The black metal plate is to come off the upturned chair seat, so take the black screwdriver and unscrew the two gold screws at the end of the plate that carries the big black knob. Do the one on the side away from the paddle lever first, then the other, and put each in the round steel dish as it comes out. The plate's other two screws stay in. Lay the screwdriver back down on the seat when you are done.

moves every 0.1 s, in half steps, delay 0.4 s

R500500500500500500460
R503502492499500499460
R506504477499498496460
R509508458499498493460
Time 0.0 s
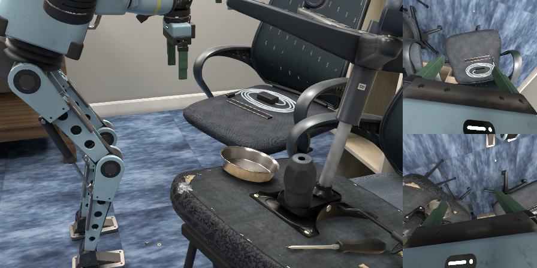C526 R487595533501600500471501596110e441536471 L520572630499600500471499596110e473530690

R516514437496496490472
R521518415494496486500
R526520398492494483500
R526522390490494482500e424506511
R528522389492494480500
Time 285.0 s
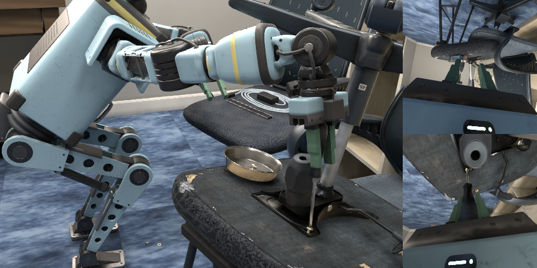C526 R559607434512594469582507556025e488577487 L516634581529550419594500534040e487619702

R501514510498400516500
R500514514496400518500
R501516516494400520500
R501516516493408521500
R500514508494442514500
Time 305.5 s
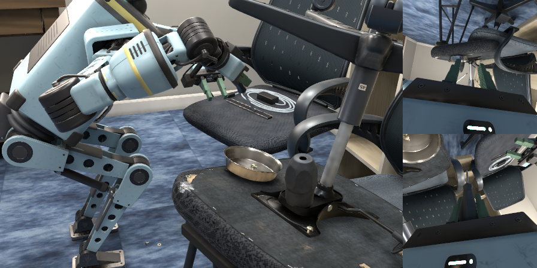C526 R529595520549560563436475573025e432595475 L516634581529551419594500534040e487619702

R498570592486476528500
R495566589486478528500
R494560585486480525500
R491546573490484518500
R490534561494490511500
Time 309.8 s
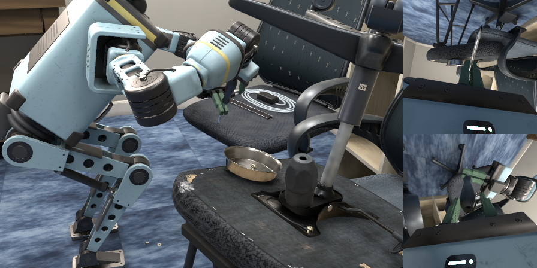C526 R528613563500579561428458555045e475592478 L520641569529551419594500534004e489621689

R532496381509528469500e397504484
R532502373510530468500e394508489
R529502373509530469500e410514496
R525502372509528472500e428516501
R514508374503524480500e445514504
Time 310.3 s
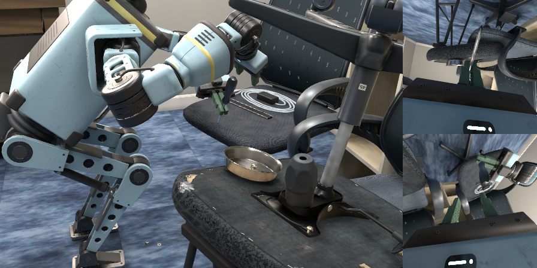C526 R536603542520575563429466562045e461592475 L520641569529551419594500534004e489621689

R500514374497518491500e466508503
R483522374489512506500e484500501
R467528375483506517500
R459532378480502525500
R456532378477500528500
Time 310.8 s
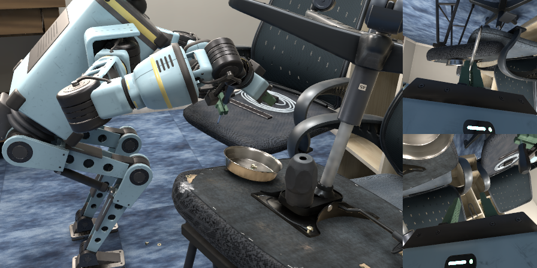C526 R542604504555560558441479578045e438596474 L520641569529551419594500534004e489622689

R459534378477502528500
R470534381477504525500
R494536388477506517500
R522538394480510505500
R549540401482514496500
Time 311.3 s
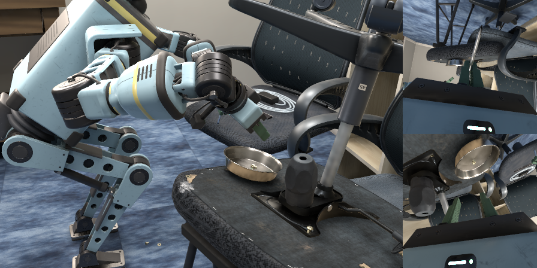C526 R532612470545578544448483584045e440591474 L520641569529551419594500534004e489621689

R571542413483516489500
R578546429486514486500
R575548446489512486500
R563544467493510490500
R547540488496506496500
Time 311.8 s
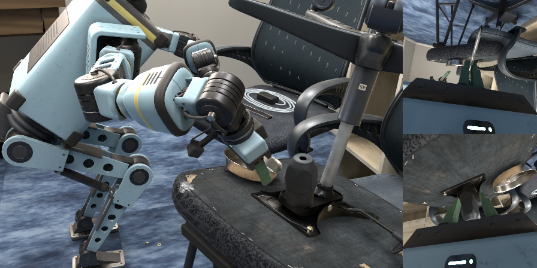C526 R534621443541587528456492589045e451589474 L520641569529551419594500534004e489621689

R533534499497504497500
R520524503
R511514503
hold
hold
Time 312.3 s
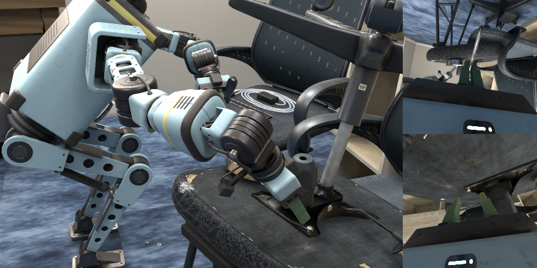C526 R552634430552584517464503593045e470593477 L520641569529551419594500534004e489621689

hold
R501502501500500500478
R504506501
R506508503
R507508504
R507508504
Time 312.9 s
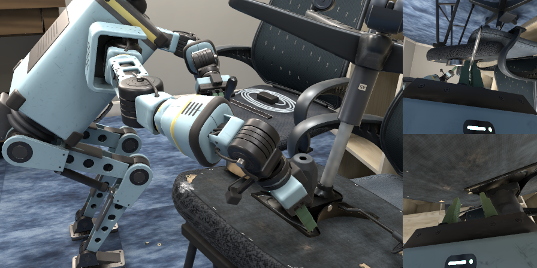C526 R554636431552584516465504594045e470593477 L520641569529551419594500534004e489621689

R508508503
R508510503
R506510503
R504510501
R504510501
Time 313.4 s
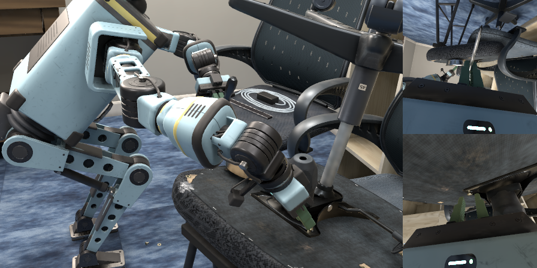C526 R555639432552584516465504594023e472594477 L520641569529551419594500534004e489621689

R506510503
R506508503
R504508501
R504510501
R504508501
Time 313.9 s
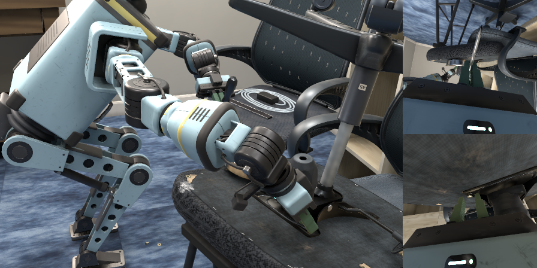C526 R557641432552584516465504594023e473594478 L520641569529551419594500534004e489621689

R503504500
hold
hold
R500500500500500500496
hold
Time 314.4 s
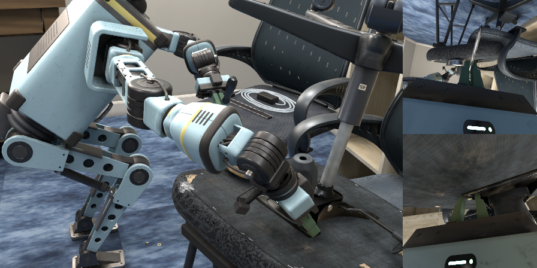C526 R558643433552584516465504594023e474595478 L520641569529551419594500534004e489621689

R500500500500500500496
R500500500500500500496
hold
R500500500500500500496
R500500500500500500496
R500500500500500500496
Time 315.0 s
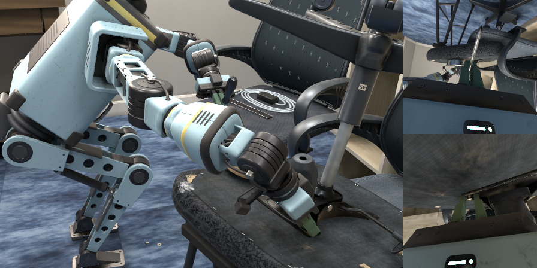C526 R558644433552584516465504594019e475595478 L520641569529551419594500534004e489621689

hold
R500500500500500500496
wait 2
R500496500
R501490501
R501486501
R500484500
R497482497
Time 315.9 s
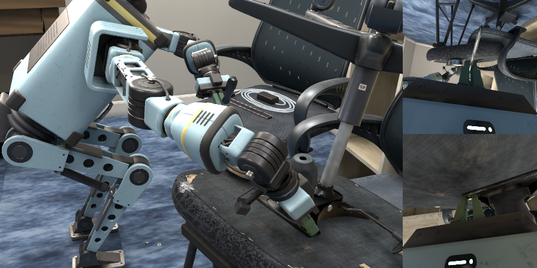C526 R558644433552584516465504594013e475595478 L520641569529551419594500534004e489621689

R493482496
hold
R497496500
hold
R500500500
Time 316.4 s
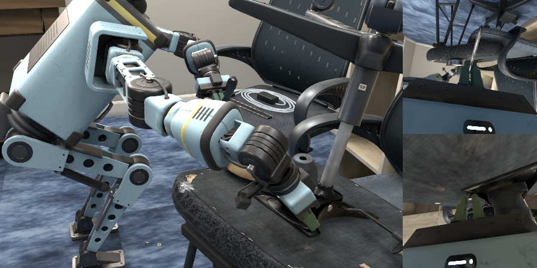C526 R558640433552584516465504594013e475594478 L520641569529551419594500534004e489621689

R500500500
R496496499
R489490497
R477480494
R468472493500498503500
R456464501500498506500
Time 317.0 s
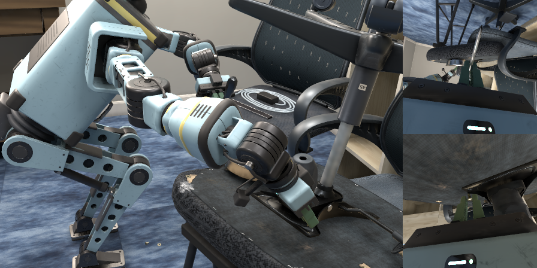C526 R557638432552584516465504594013e474594478 L520641569529551419594500534004e489621689

R450462512499498507500e444494485
R443462525497496508500
R443464542498496510500
R446468556497496514500
R450474566497496514500
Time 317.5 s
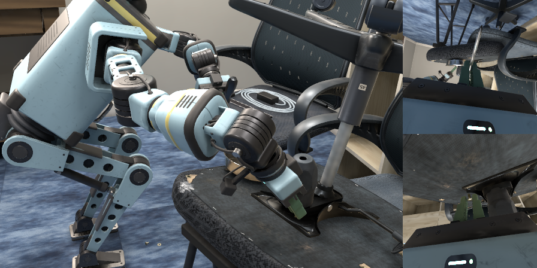C526 R548630432549586516464504593013e464592475 L520641569529551419594500534004e489621689

R457482576496496516500
R465488582494496517500
R478494586494498520500
R485502588494498520500e493492501
R492510586494498517500
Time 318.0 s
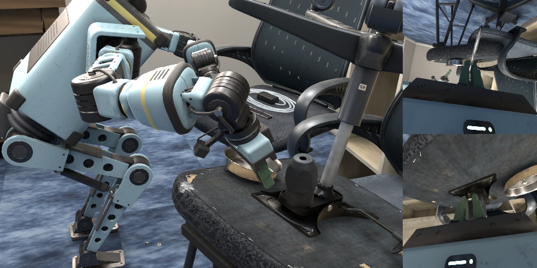C526 R534622448539591513461503592013e445588474 L520641569529551419594500534004e489621689

R498512583494500517500
R505518579494502517500
R509524575494502517497
R508528565494500514500
R507532555494500511500
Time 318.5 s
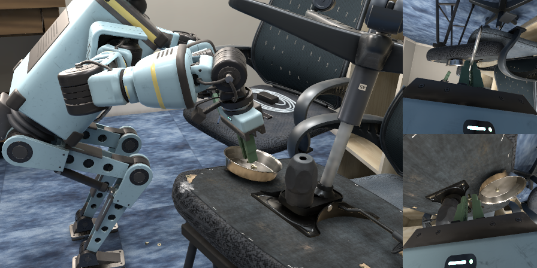C526 R530623471523597507459503591012e442585474 L520641569529551419594500534004e489621689

R504534541496502510500
R503538528497502508500e518512499
R500538517e514510500
R500532508500500503500
R499524504
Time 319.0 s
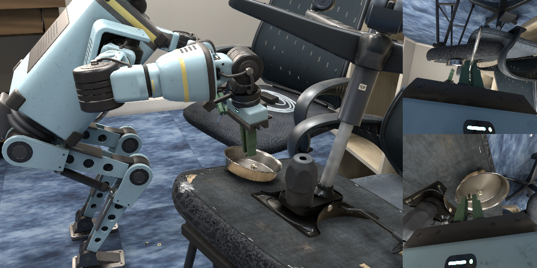C526 R532630486512599502460503592012e449584474 L520641569529551419594500534004e489621689

R499516501
R499508501
hold
R500500500499500501500
hold
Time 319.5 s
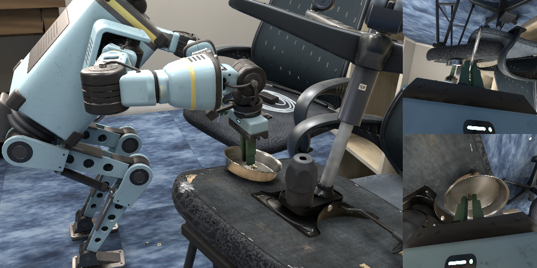C526 R532639489508600501461503592012e452586474 L520641569529551419594500534004e489622689

hold
hold
R497502497
R496506496
R494508494
R494510494
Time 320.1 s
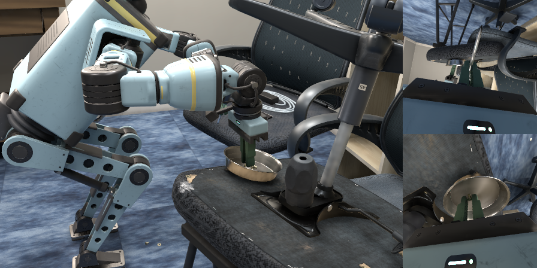C526 R532639490508600500461503592012e452586474 L520641569529551419594500534004e489621689

R496510496
R496508499
R500500500
R500498500
hold
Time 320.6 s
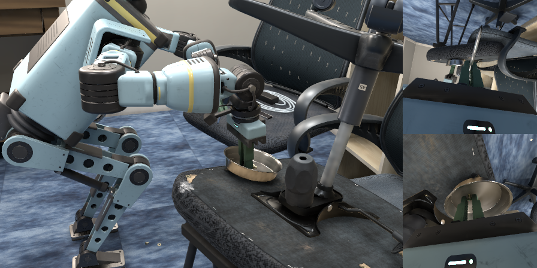C526 R531641488508600500461503592012e451585474 L520641569529551419594500534004e489621689

hold
hold
hold
R500500500500500500514
hold
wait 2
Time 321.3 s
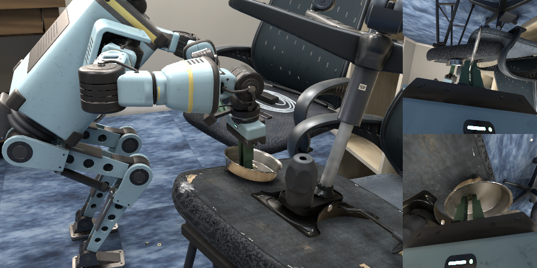C526 R531641488508600500461503592012e451585474 L520641569529551419594500534004e489622689

hold
hold
R500492500500500500520 L500500500497496506500
R501482501 L500500500496492513500
R503468506 L500500500491486523500
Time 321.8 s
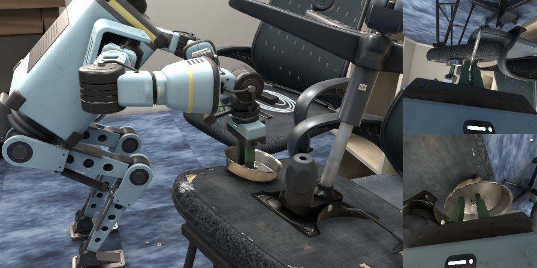C526 R531641488508600500461503592026e451585474 L520641569529551419594500534004e489622689

R506456511 L500500500488482531500
R505448526504500499500 L500500500486476539500
R507446541511502497500 L499500499483472545500
R508458559518506496500 L499498499481470547500
R511474576526510495500 L500498500481472547500e486532489
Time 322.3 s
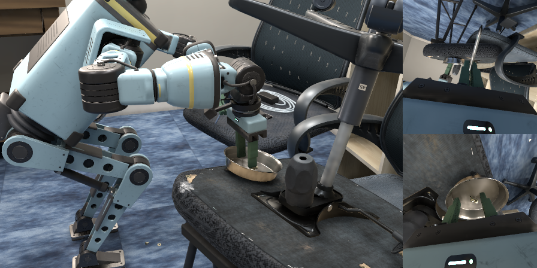C526 R531634490508600500461503592046e451585474 L520641569529551419589517542004e487626689

R513490591534512492500 L500500500483472548500
R517500601541512490500e504516499 L500500500483470548500
R519506602544514493500 L500500500483470545500
R520506601544514493500 L500500500481470547500
R519508596544514490500 L500500500481470547500
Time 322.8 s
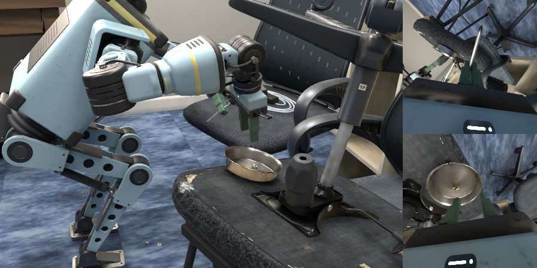C526 R534625507513597519467486593046e454586474 L520641569528551418558559556004e483635685

R520506589543514489500 L500500500483472545500
R522506582541516488500 L500500500484476541500e486522483
R522508577540518483500 L500500500487480535500
R522508571538518482500 L500498500491484525500
R519508568537516483500 L500500500496490516500
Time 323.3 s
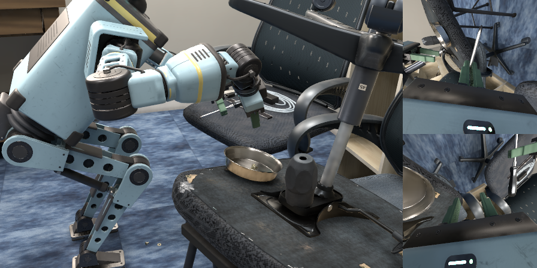C526 R539627534525581553475453585046e455589474 L520641569529550418508584554004e477645680

R512508567538510488500 L501500499497494506500
R504508567540504492500 L500500500499498501500
R495510564534500497500
R490512561528498503500
R484516552520498506500
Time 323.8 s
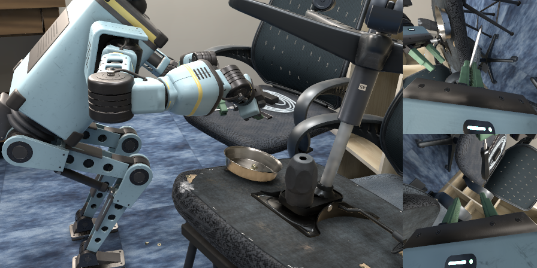C526 R545629554543554573478428566046e455591474 L520641569529550418483587547004e475648677

R485518542513500507500
R488514531507500507500
R491510520504500504500
hold
hold
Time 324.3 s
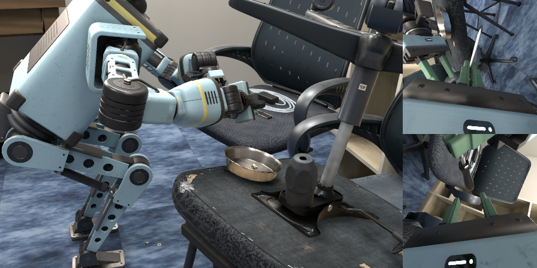C526 R542632569542536583480414548046e462594475 L520641569529550418483587547004e475648677

R500500500
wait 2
R499504507
R497510514
R497514523
R495518530
R493520530
